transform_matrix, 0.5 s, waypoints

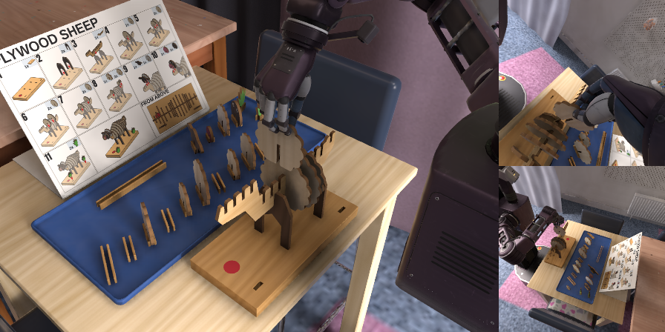R 349 -1 275, 0 -6 -100, -5 100 -6, 2, tips 13 33 104, 18 47 103, 3 47 102, -8 34 55, -18 33 50. Base. Camera -8 492 712, 50 -57 -65, -75 -66 0
matrix: -0.999 -0.053 0.005 0.349 -0.053 0.997 -0.064 -0.001 -0.001 -0.064 -0.998 0.275; gripper: 0.002; thumb: 0.013 0.033 0.104; index: 0.018 0.047 0.103; middle: 0.003 0.047 0.102; ring: -0.008 0.034 0.055; little: -0.018 0.033 0.050
base: 0.000 0.000 0.000

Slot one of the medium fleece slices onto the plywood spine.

matrix: -0.998 -0.052 0.023 0.348 -0.053 0.997 -0.058 -0.003 -0.020 -0.059 -0.998 0.237; gripper: 0.000; thumb: 0.013 0.041 0.101; index: 0.017 0.043 0.102; middle: 0.004 0.044 0.100; ring: -0.008 0.034 0.056
